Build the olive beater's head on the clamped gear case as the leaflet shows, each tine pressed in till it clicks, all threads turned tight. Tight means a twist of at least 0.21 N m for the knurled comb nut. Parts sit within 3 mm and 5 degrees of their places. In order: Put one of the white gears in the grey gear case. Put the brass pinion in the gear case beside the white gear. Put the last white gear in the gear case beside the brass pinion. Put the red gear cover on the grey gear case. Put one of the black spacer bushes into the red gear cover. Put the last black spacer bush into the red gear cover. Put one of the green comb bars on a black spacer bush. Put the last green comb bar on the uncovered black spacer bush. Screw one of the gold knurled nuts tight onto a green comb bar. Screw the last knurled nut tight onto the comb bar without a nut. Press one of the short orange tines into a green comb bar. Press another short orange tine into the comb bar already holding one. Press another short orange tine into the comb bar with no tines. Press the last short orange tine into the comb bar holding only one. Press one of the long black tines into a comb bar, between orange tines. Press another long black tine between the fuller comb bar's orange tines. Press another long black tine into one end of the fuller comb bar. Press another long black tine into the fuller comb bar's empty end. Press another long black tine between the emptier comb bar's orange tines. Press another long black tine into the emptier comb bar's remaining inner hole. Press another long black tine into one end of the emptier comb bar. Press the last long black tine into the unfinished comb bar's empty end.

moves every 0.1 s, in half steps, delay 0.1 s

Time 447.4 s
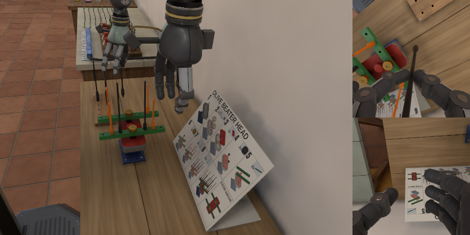C536 R506566358500600500470500595034t500474645i523525647m500526647r477525647e456477306 L458604476497600493535508593002t500511644i523422645m500491646r477423645e414507532

L559448435498486499500e553454432
L564458433500486500500e553464428
L569472431500488500500
L571486431500488500500
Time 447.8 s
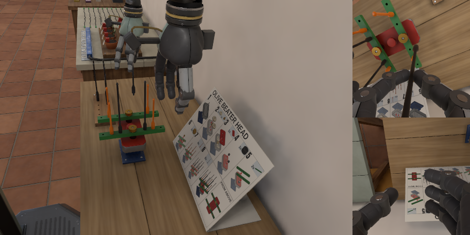C536 R506566357500600500470500595034t500474645i523525647m500526647r477525647e455477306 L471593462498600492524508597002t500511644i523422645m500491646r477423645e425497518

L574498431499488497500
L571512436499490497500
L568524439500492500500
L557536447501494498500
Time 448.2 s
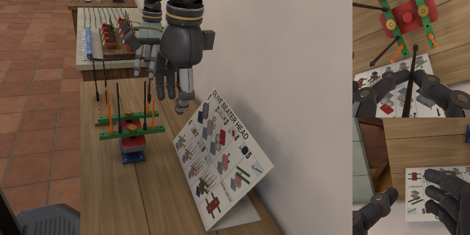C536 R506566357500600500470500595034t500474645i523525647m500526647r477525647e455478306 L490594444498600492515509598002t500511644i523422645m500491646r477423645e439501494

L541544464
L523542480499498497500
L509538491
L500526500
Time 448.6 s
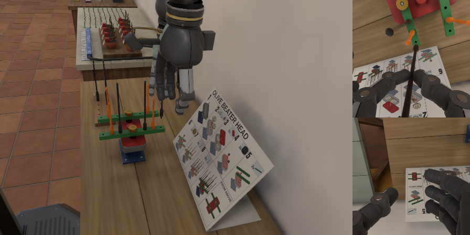C536 R506566357500600500470500595034t500474645i523525647m500526647r477525647e455478306 L498602437498600492513508599002t500511644i523422645m500491646r477423645e442506485

L498510504
hold
hold
hold
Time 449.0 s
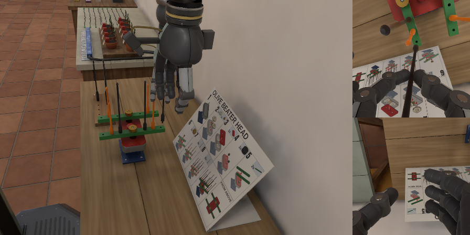C536 R506566358500600500470500595034t500474645i523525647m500526647r477525647e455478306 L499606437499600492513508599002t500511644i523422645m500491646r477423645e442509484

hold
hold
L494498504
hold
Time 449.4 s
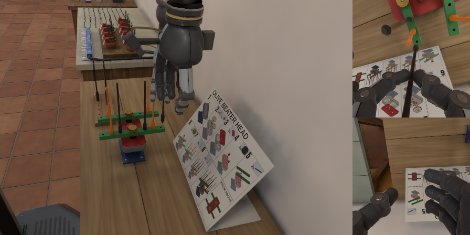C536 R506566357500600500470500595034t500474645i523525647m500526647r477525647e455478306 L499606436499600492513508599002t500511644i523422645m500491646r477423645e442509484

hold
hold
L493508501
L490516502
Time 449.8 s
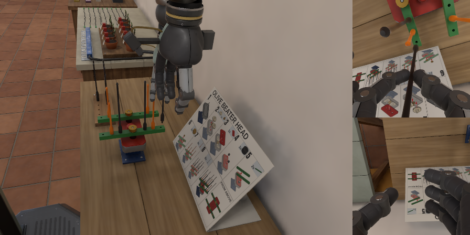C536 R506566357500600500470500595034t500474645i523525647m500526647r477525647e455478306 L499605437499600492513508599002t500511644i523422645m500491646r477423645e442509485

L492518503e503506495
L497516503
L497512503
L495512502
